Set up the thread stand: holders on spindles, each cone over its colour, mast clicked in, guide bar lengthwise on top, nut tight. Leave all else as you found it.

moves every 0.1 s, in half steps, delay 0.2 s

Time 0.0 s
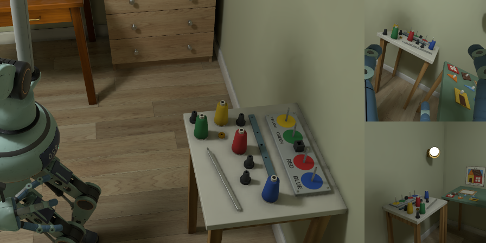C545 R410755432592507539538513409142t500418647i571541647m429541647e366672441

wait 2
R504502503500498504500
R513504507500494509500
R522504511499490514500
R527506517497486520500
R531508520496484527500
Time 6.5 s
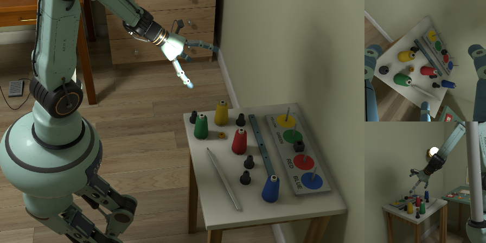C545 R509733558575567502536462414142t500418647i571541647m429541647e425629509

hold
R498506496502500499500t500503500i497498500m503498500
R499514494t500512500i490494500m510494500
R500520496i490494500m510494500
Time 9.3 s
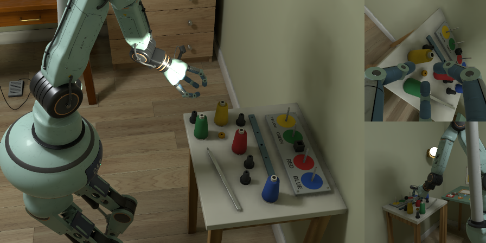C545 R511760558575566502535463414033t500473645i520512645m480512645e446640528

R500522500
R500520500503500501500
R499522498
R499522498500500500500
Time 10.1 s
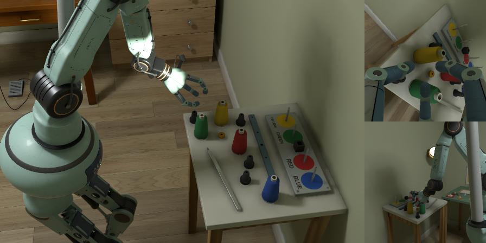C545 R511770558575567502535463414040t500472647i524514647m476514647e453645534

R494520494
R494518494
R493520495
R493520495
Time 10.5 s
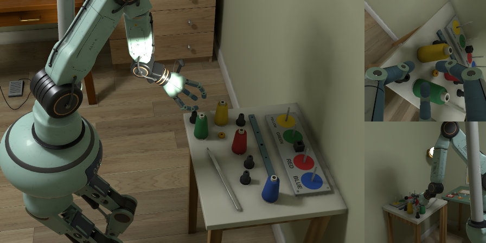C545 R510774557575566502535463414040t500472647i524514647m476514647e456649536

R495518496
R496512497
hold
hold
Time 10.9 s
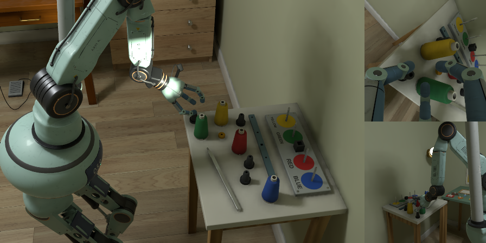C545 R509778556575566502535463414040t500472647i524514647m476514647e459652539

hold
R500524500
R500546500
R501552502
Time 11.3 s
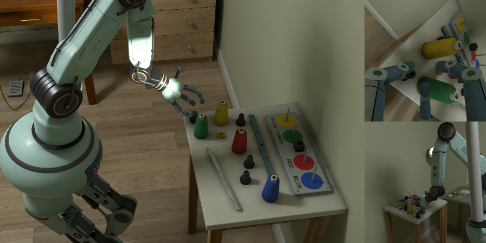C545 R509779556575566502535463414040t500472647i524514647m476514647e459652539

R501542502
R499524498
R499508498
hold
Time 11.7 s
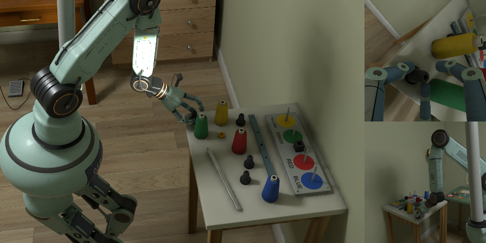C545 R509789556575566502535463414040t500472647i524514647m476514647e466661545

hold
Rt500511499m509495500
hold
Rt500509500
Rt500504500m505497499
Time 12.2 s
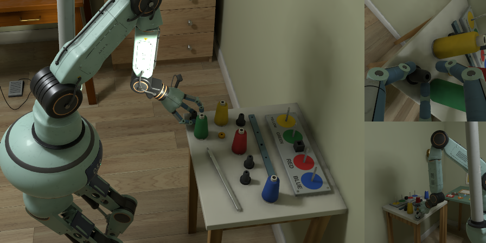C545 R509790556575566502535463414034t500477647i524514647m479512647e466662545

Rt500505500m507495498
Rt500506499m509493497
Rt500508498m510491496
Rt500508496m511488495
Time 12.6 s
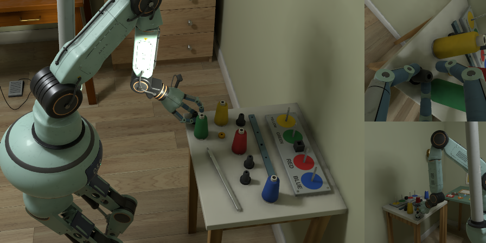C545 R509790556575566502535463414028t500481648i524514647m484511648e466662545

Rt500509494m510486493
Rt500509493m509485493
hold
hold
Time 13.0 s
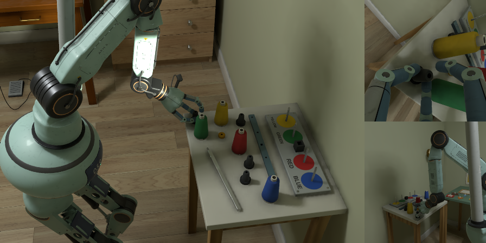C545 R509790556575566502535463414027t500482647i524514647m486511648e466662545

R505468504
R510436506
R511412508
R516404505500498500500
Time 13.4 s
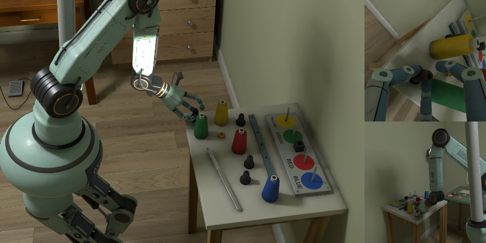C545 R510785557575566502535463414027t500482645i524514647m486510648e465660544

R535406502
R557418497500496500500
R582448492501494502500
R599476490503494501500
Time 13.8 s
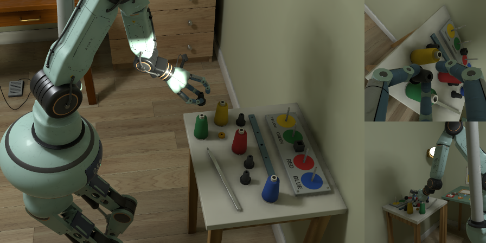C545 R515766557575567503536463414027t500482645i524514647m486510648e452644532

R604492490503494501500
R604498492503492501500
R606500491502492499500
R606500491502492499500
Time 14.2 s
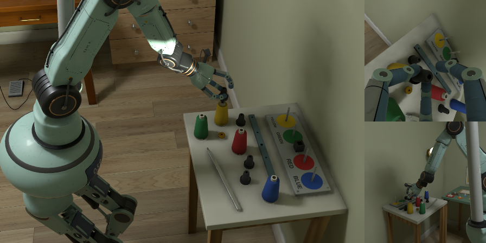C545 R536760556574567508541465416027t500482645i524514647m486510648e454643524

R605500494502492499500
R605502494503492501500
R605502494503494501500
R606502495502494499500
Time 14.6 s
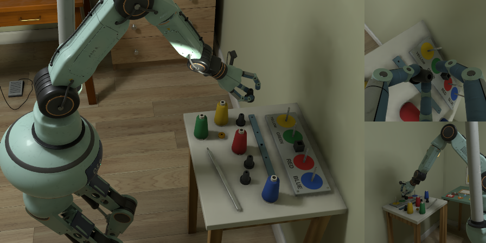C545 R559760554573567513546466418027t500482645i524514647m486510648e463650522

R603510497502492499500
R600520496502494499500
R584528496502496499500
R564528500500496500500
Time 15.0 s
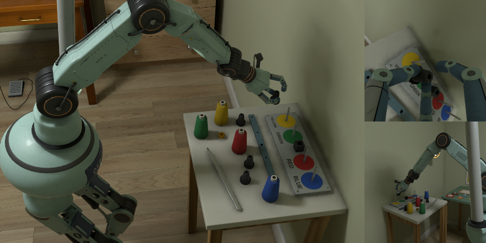C545 R582762553572568518551467420027t500482645i524514647m486510648e474660521

R535518502
hold
hold
hold
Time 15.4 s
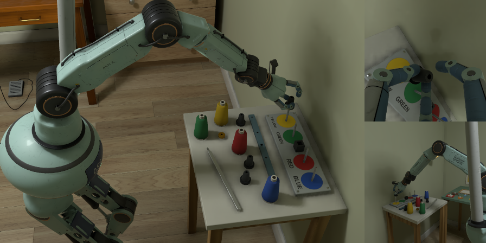C545 R593766552571568520552468421027t500482645i524514647m486510648e482671521

R501500502
hold
R502504504497496499500
R501512506492492498500
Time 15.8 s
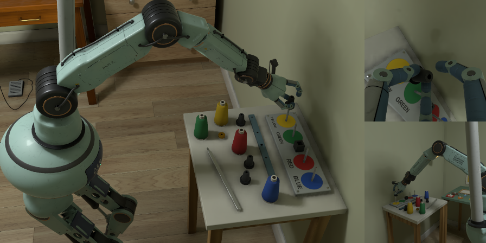C545 R593766552571567520552468421027t500482645i524514647m486510648e482671521

R501520506492490498500
R500524504
R501528502
R501540502
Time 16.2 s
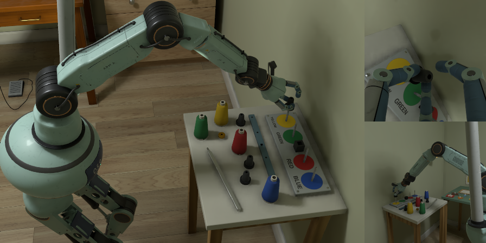C545 R593769553571568520555464425027t500482645i524514647m486510648e483673521

R500548500
R498552501
R500546500502500499500
R500538500
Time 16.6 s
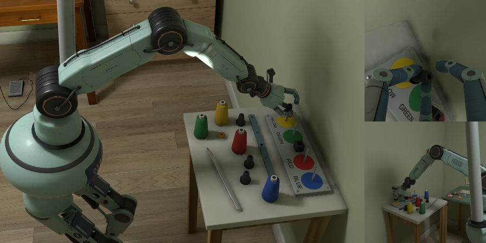C545 R593778553571568520556463426027t500482645i524514647m486510648e486678522

R500524500
hold
hold
hold
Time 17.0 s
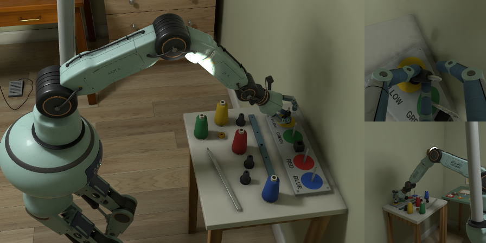C545 R593785553571567520556464425027t500482645i524514647m486510648e489683523

hold
Rt500490500i503502500m491505500
Rt500488499m493504499
Rt500490498i503502500m493504499
Rt500490500m492505499
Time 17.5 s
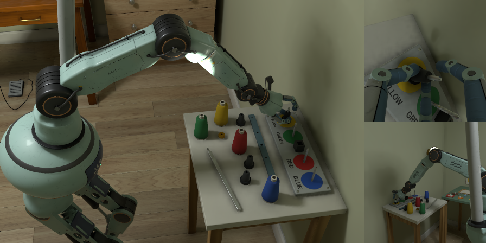C545 R593785553571567520556464425032t500478645i526515647m483511647e489683523

Rt500496502m492504500
Rm494502500
Rm497500500
Rt500501501
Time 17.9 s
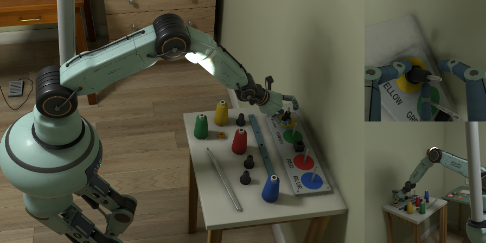C545 R593785553571567520556464425048t500467645i528516647m474517647e489683523

hold
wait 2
R494470501502500504500
R482440500502500508500
R453432500502502517500
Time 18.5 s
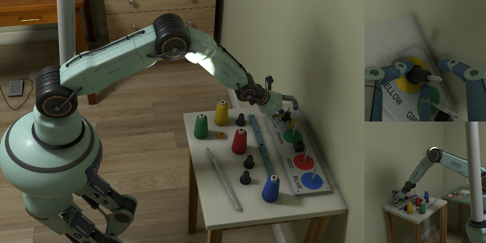C545 R593785553571567521556464425048t500468647i528516647m472516647e489683523

R424448502502506524500
R408470502502508529500
R399492502498510530500
R395510504492514532500
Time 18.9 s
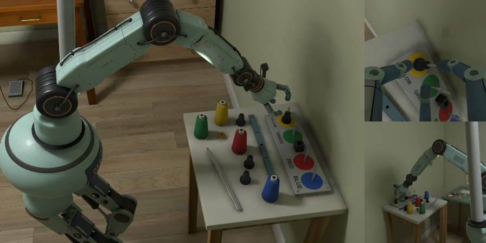C545 R584773553564574521558471424048t500468647i528516647m472516647e481670521

R400522504487516532500
R420532502485514526500
R440534503486510521500
R466524500
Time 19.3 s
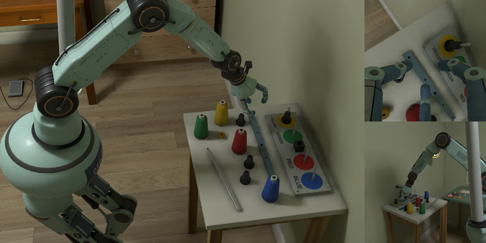C545 R560775553546588510555481419048t500468647i528516647m472516647e474660523

R488510499497502504500
hold
R500500500
R500504500
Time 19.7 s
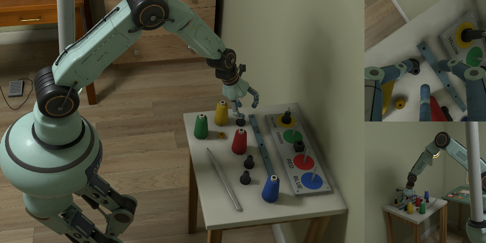C545 R553779553540591504553480418048t500468647i528516647m472516647e473660525

R498524501498500501500
R497546499
R498554501
R500544500
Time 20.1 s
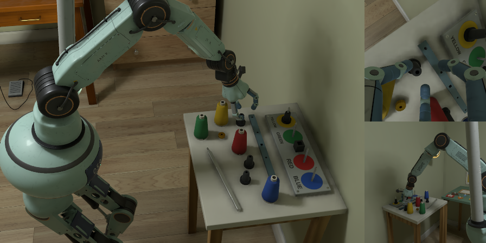C545 R553782553540592504554480418048t500468647i528516647m472516647e474661526

R500526500
hold
hold
hold
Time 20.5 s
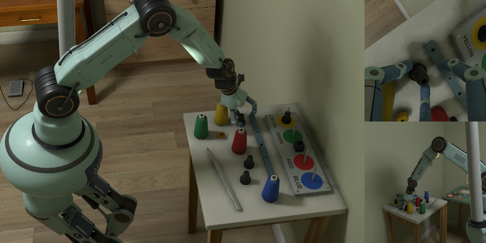C545 R553790553540592503554480418048t500468647i528516647m472516647e478667527

Rt500513500m508496501
hold
Rt500512500m508495501
Rm508495499
hold
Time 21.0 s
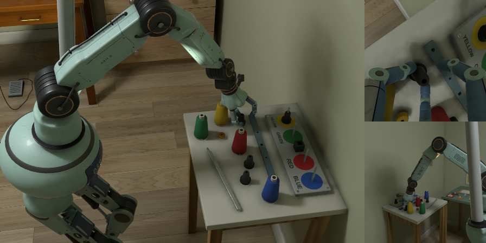C545 R553790553540592504554480418039t500477647i528516647m477514647e478667527

Rt500502499m508495498
Rt500503499m510493497
Rt500505498m511491496
Rt500506498m511490495
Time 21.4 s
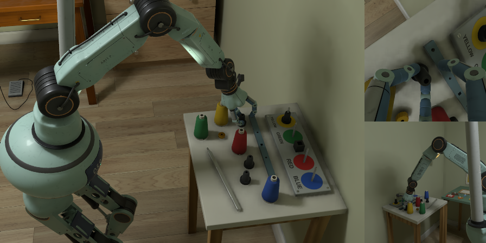C545 R553790553540592504554480418032t500481647i528516647m482511648e478667527

Rt500508497m510488493
Rt500509496m508487493
hold
R504496498
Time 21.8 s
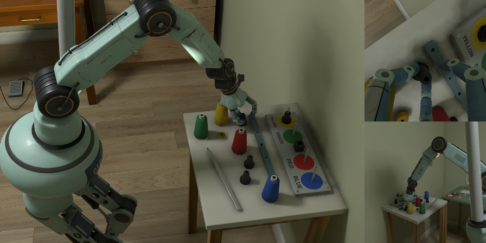C545 R553790553540592504554480418030t500481647i528516647m486510647e478667527

R514470492501502502500
R527438488503502501500
R536416483
R546404480502500499500
